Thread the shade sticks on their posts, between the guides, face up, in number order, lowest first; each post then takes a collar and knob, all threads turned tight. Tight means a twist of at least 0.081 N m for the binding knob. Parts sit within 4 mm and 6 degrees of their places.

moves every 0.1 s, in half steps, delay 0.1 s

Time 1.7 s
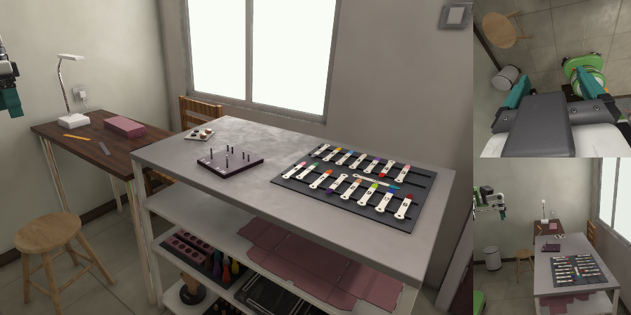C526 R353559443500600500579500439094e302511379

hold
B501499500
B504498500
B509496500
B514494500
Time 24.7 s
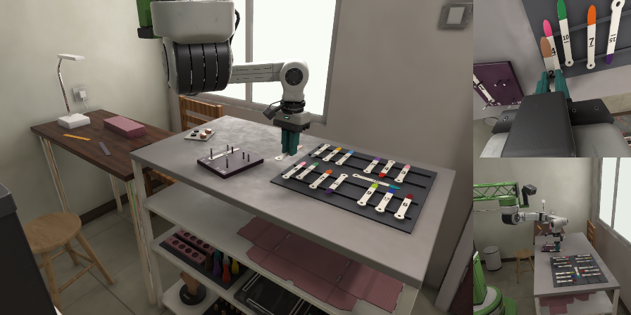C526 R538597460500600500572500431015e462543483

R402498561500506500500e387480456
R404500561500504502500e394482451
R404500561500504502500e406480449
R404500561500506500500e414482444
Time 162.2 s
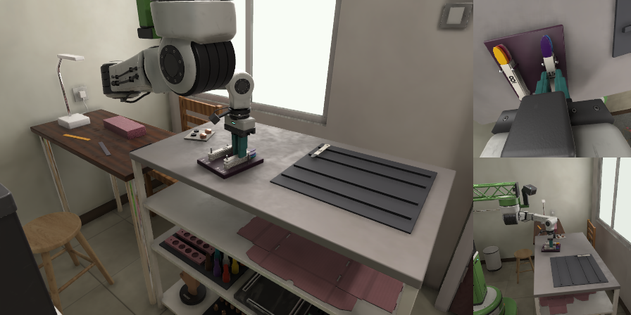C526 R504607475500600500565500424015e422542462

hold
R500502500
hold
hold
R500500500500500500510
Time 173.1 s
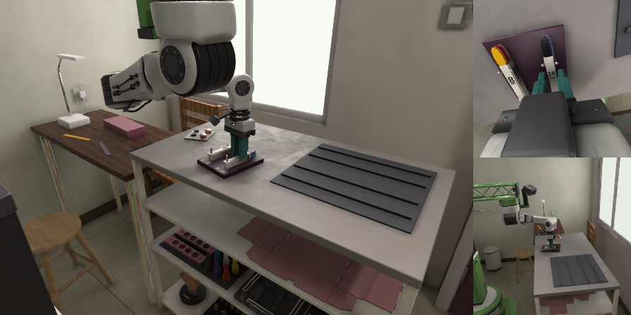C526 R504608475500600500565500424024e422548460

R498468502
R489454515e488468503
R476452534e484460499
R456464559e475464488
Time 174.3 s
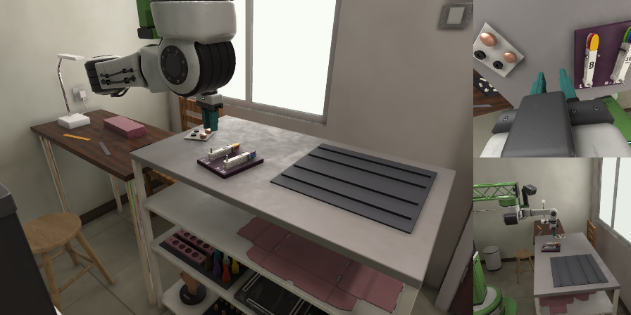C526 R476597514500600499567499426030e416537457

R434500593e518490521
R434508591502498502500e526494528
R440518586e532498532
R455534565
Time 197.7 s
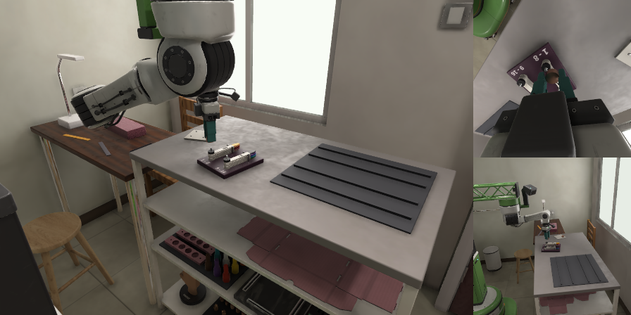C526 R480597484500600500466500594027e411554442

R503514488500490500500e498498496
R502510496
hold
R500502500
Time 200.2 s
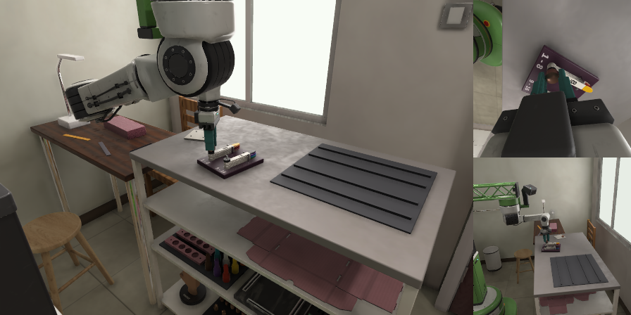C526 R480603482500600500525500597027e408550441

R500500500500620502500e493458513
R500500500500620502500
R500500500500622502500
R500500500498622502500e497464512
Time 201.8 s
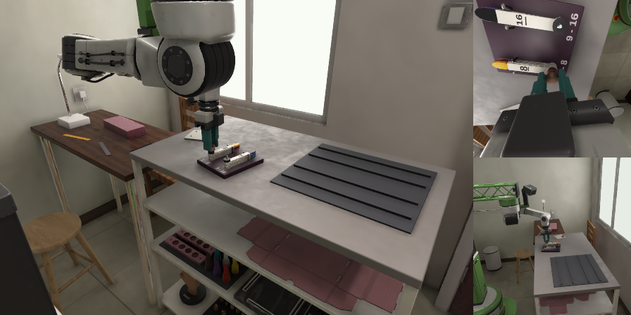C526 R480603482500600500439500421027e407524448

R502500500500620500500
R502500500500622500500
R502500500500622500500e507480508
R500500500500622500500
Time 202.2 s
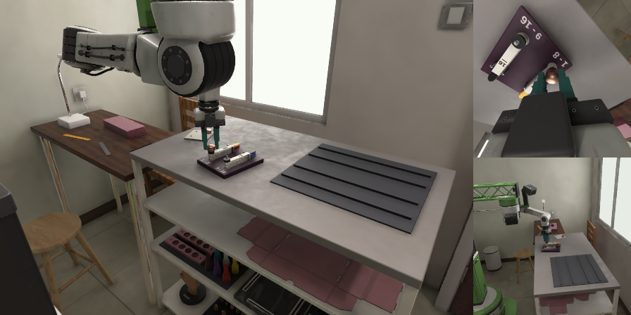C526 R480603482500600500400500497027e408520450

R500500500500614500500e502498502
R500500500500572500500
R500498500500526500500
hold
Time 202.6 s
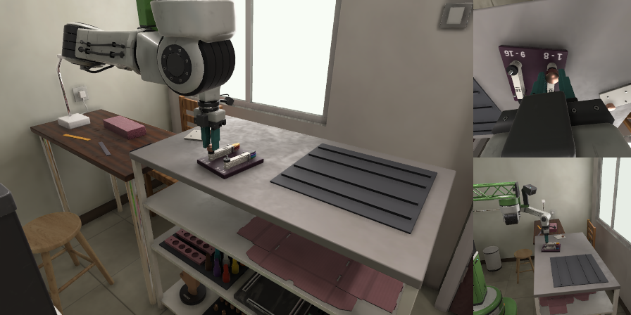C526 R480603482500600500419500558027e408518450

hold
R500500500500500500510
R500500500500500500508
hold
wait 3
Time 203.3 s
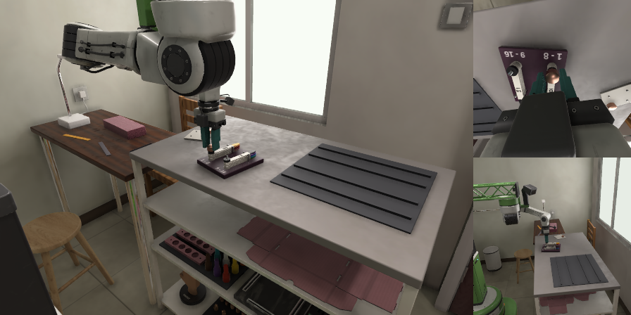C526 R480603482500600500419500558035e408518450

R500498500500492500500
R500498498500452500500
R500500498500406500500
R500500500500384500500
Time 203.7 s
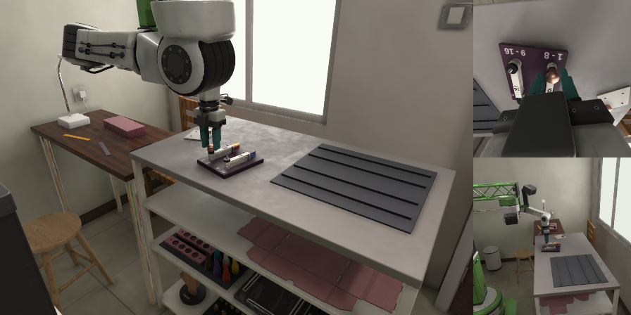C526 R480603482500600500411500546035e408519450

R500500500500380500500e496518494
R500498500500378500500
R500500500500378500500
R500500500500380500500
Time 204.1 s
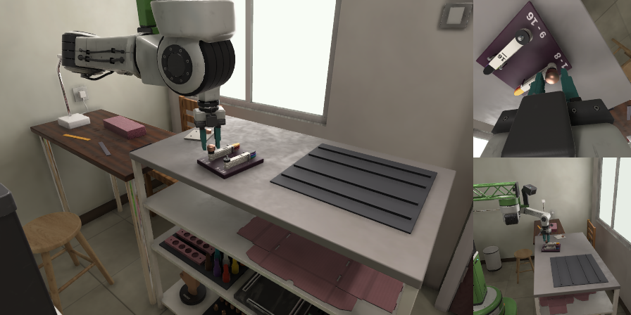C526 R480603482500600500407500463035e407523449

R500500500500380500500e500520496
R500500498500378500500
R500498498500378500500
R500498500500378500500
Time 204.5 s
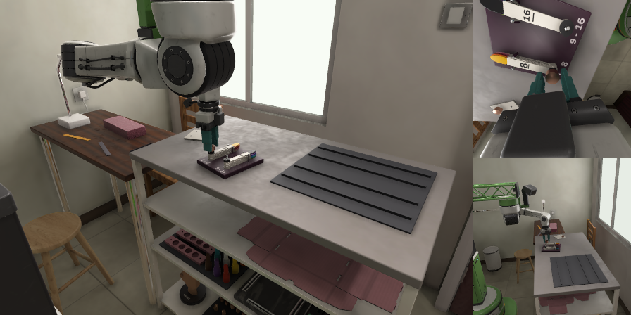C526 R480603482500600500470500405035e407528447

R500500500500380502500e500522496
R500500500500380500500
R502500500500378500500
R500500500500378500500e504532494
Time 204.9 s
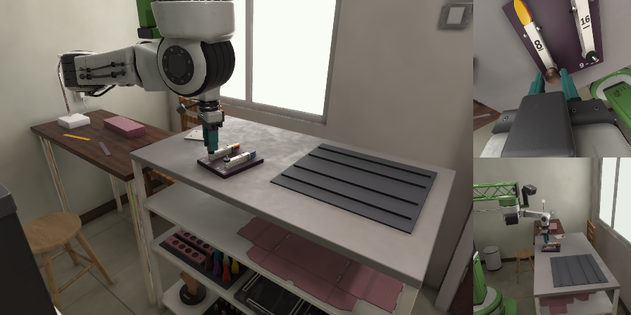C526 R480603482500600500555500416035e406534445

R500500500500378500500
R500500498500378500500e501528492
R500500500500380500500
R500500500500380500500
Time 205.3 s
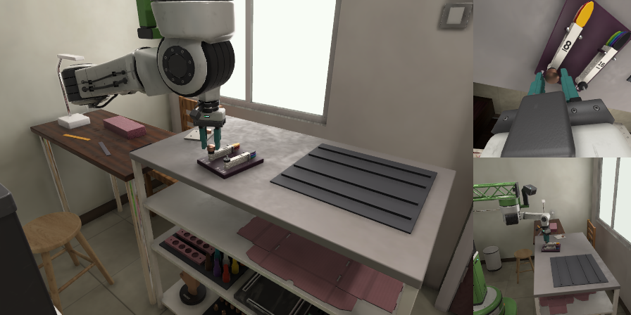C526 R480603482500600500600500490035e407541444

R500500500500378500500
R500498500500378500500e507536491
R500498500500378500500
R500500500500380500500
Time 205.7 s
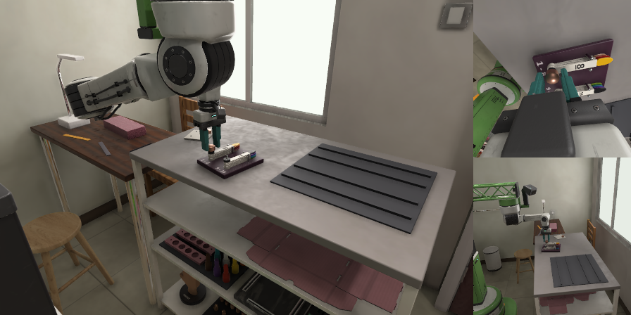C526 R480603482500600500571500571035e408549442

R500500500500380500500e511542487
R500500498500378500500
R500500498500386502489
R502500500500428500500
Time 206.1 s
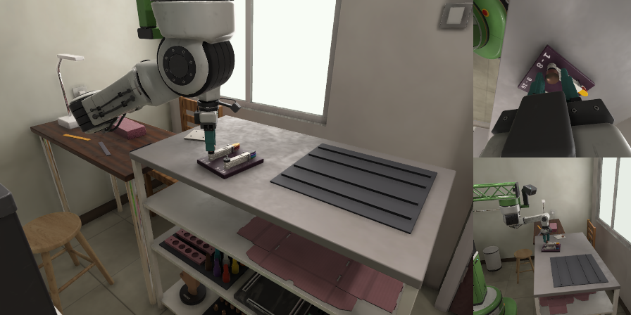C526 R480603482500600500490500599035e411559439

R502500500502474500500e502504500
hold
hold
hold
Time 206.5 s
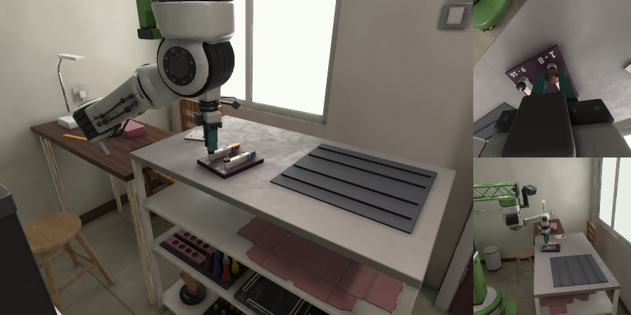C526 R480603482500600500459500591027e412562438

R500498500500508500500
R500498500500550500496
R500498500500594500500
R500498500500616500500e485452513
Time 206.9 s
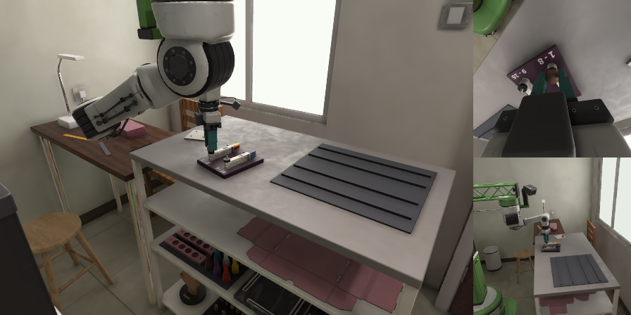C526 R480603482500600500473500596027e411561438

R500498500500620502500
R500498500500620502500
R500498500500622500500e491454513
R500498500498622500500
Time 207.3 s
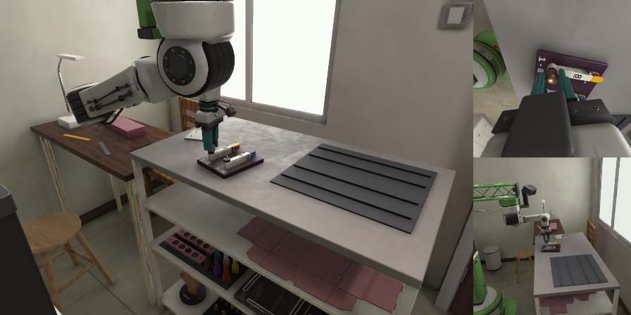C526 R480603482500600500555500583027e409551441

R500498500500620502500
R500498500500620500500e497462512
R500498500500622500500
R500498500500622502500e497460512
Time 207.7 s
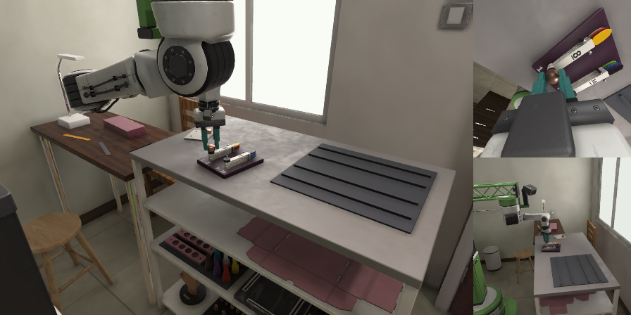C526 R480603482500600500599500510027e407543443

R500498500500622502500
R500498500500622500500
R500498500500620500500e499468508
R500498500500620500500
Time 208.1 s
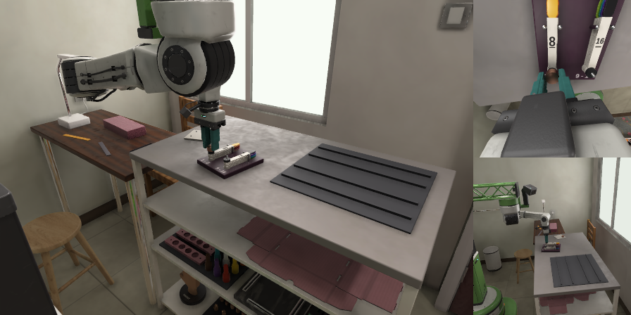C526 R480603482500600500570500429027e406536445

R500498500500622500500
R500498500500622500500e503468510
R500498500500622500500
R500498500500620500500
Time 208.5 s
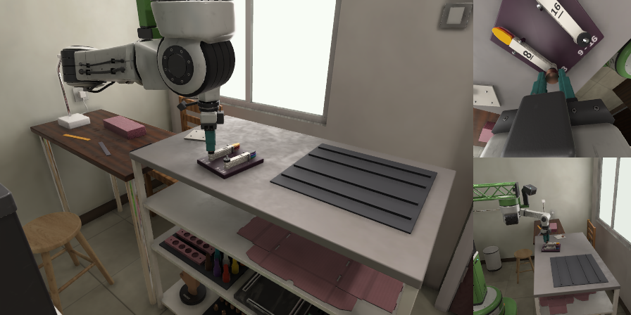C526 R480603482500600500490500401027e407529447

R500498500500620500500e507474510
R500498500500622500500
R500498500500622500500
R500498500500622500500
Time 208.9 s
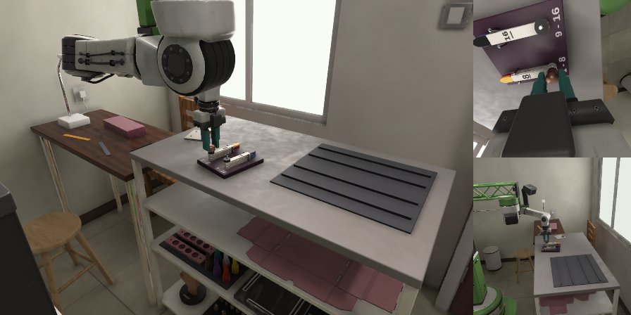C526 R480603482500600500416500445027e407524448

R500498500500622500500e505476508
R500498500500620500500
R500498500502612500500
R500498500502572500500
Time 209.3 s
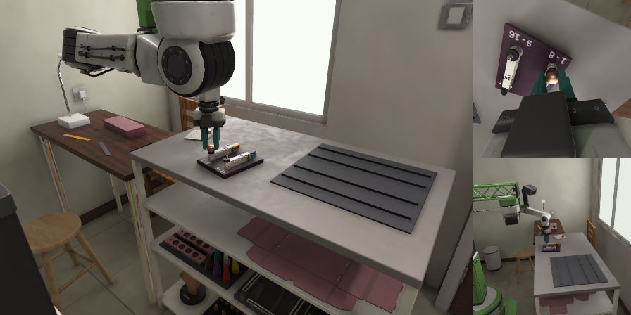C526 R480603482500600499405500530027e408520450

R500498500500528500500
hold
hold
hold
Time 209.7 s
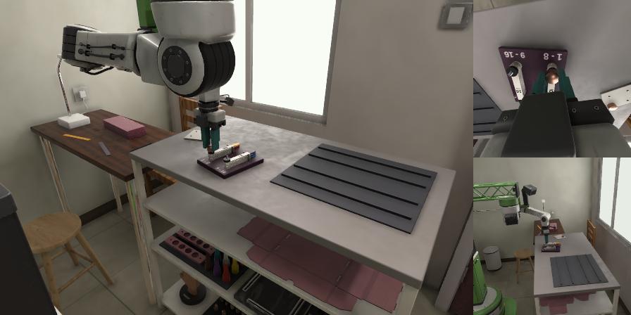C526 R480603482500600500419500558027e408519450

hold
hold
R500496500
hold
hold
R500496500500500500510
R500496500500500500507
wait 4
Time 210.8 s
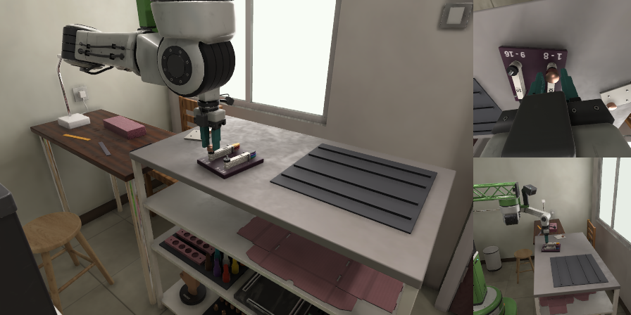C526 R480603482500600500419500558034e408519450

R500500498500474500500e502496502
R500500498500428500500
R500500500500392500500
R500500500500380500500
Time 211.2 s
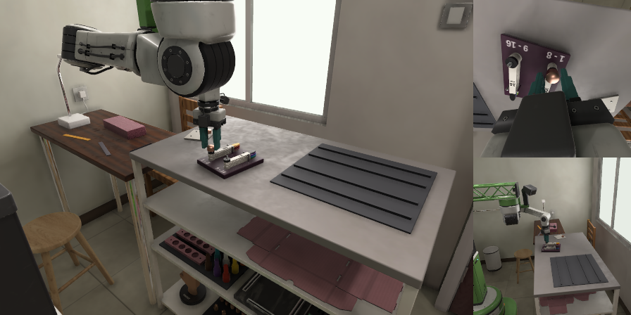C526 R480603482500600500404500528034e408519450

R500500500500378500500e498514496
R500500500500378500500
R500500500500380500500
R502500500500380500500
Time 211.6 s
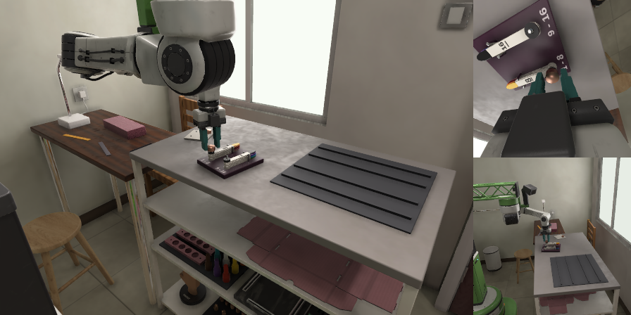C526 R480603482500600500418500443034e407523449

R500498500500378500500e498522494
R500500498500378500500
R500498498500378500500
R500498500500380500500e500524494
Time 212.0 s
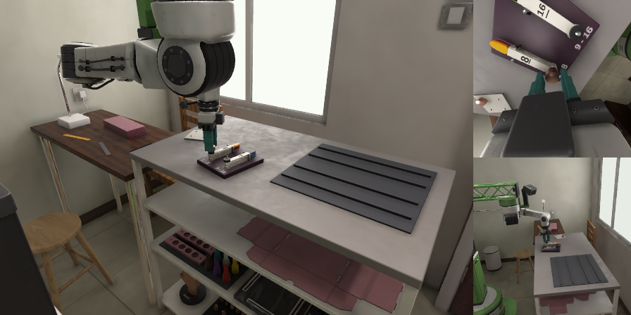C526 R480603482500600500492500400034e407528447

R500500500500380500500
R500500500500378500500
R500500500500378500500e502528494
R500500500500378500500
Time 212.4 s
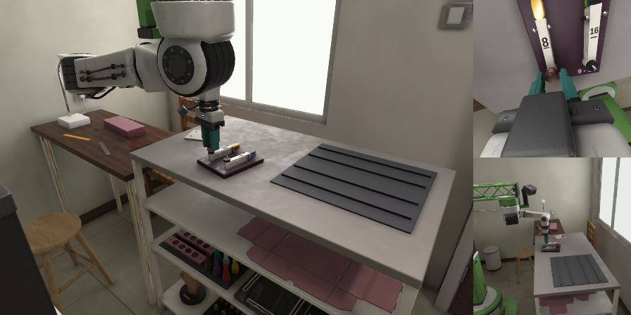C526 R480603482500600500572500431034e406535445

R500500500500378500500
R500500500500380500500e501530492
R500500500500380500500
R500500500500378500500
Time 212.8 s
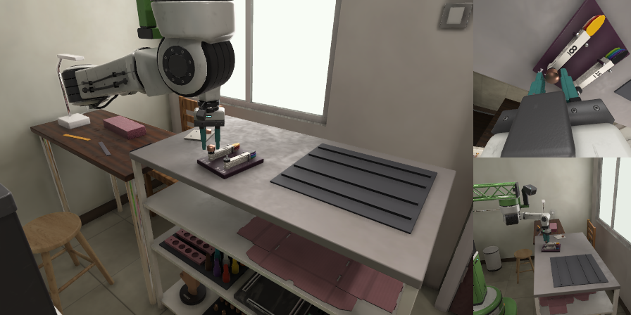C526 R480603482500600500599500512034e407541444

R502500498500378500500e505538490
R500498498500380500500
R500498500500380500500
R500500500500378500500e511542489
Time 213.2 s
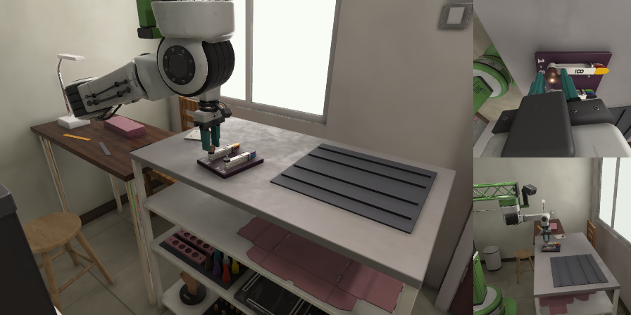C526 R480603482500600500554500584034e408549441

R500500500502378500500
R500500500502378500500e513542489
R500500500500406500490
R500500500500454500500
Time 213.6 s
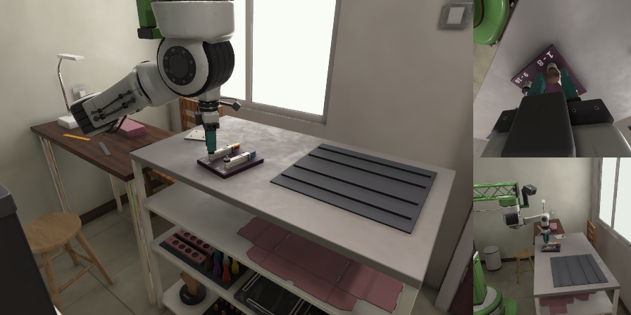C526 R480603482500600500470500595034e411559439

R500500500500488500500
hold
hold
R500498500500500500500
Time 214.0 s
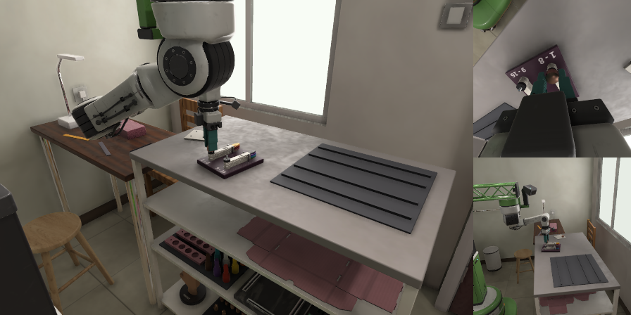C526 R480603482500600500459500591027e412561438

R502498500500526500500
R502498500500574500496
R500498500500608500500e487454513
R500498500500620500500
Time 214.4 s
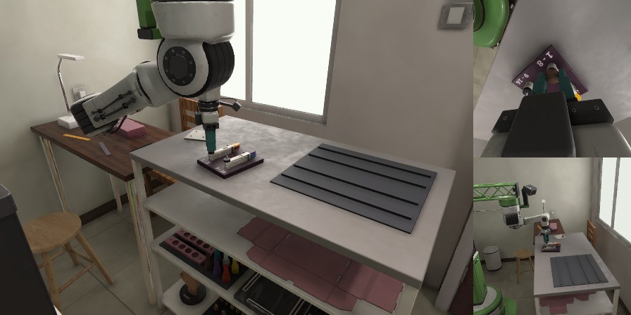C526 R480603482500600500493500600027e411559439

R500498500500620500500e487452513
R500498500500620502500
R500498500500622502500
R500498498500622500500e493456511
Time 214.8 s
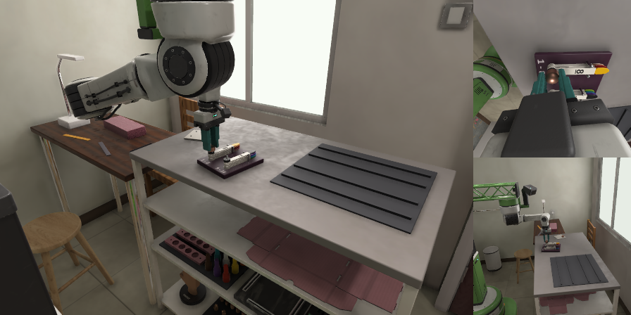C526 R480603482500600500572500569027e408549442

R500498498498622500500
R500498498498622502500
R500498498500620500500e497466508
R500498498500620500500
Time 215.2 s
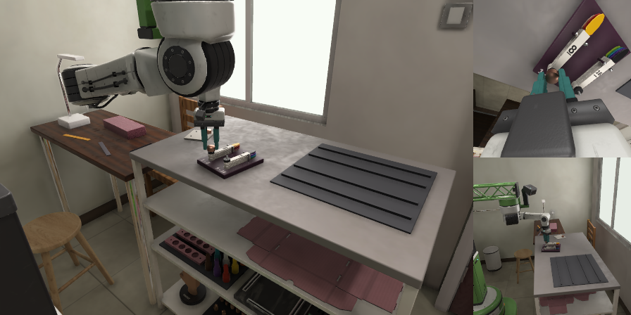C526 R480603482500600500599500487027e407541444

R500498498500622502500
R500498498500622502500e501464512
R500498498500622502500
R500498500500622502500
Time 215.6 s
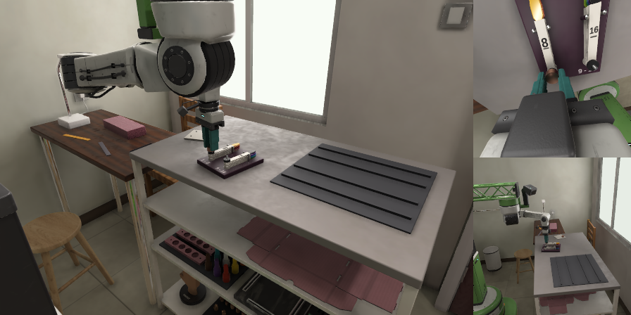C526 R480603482501600500553500415027e406534445

R500498500500620502500e503472510
R500498500500620500500
R500498500500622500500e503472508
R500498500500622500500
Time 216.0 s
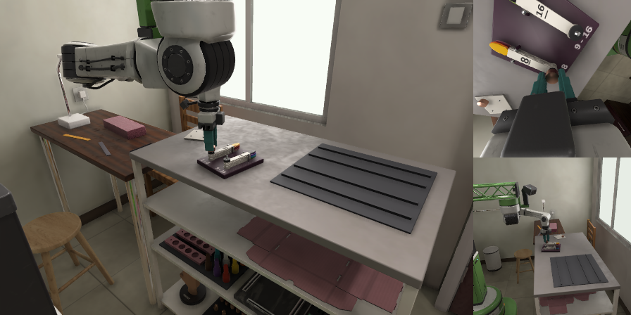C526 R480603482500600500468500405027e407528447

R500498500500622500500e500472506
R500498500500620500500
R500498500500620500500
R500498500500622500500e505476508
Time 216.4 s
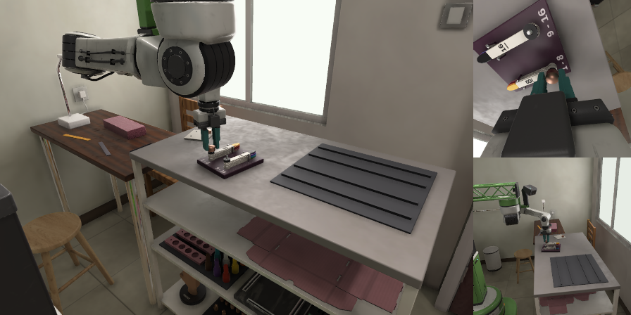C526 R480603482500600500407500464027e408523449

R500498500500622500500
R500498500500622500500
R500498500500594500500
R500498500502548500500
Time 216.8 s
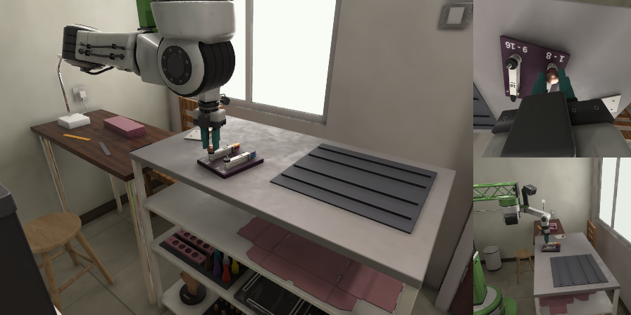C526 R480603482500600500413500549027e408519450

hold
hold
R500498500500500500510
R500498500500500500508
hold
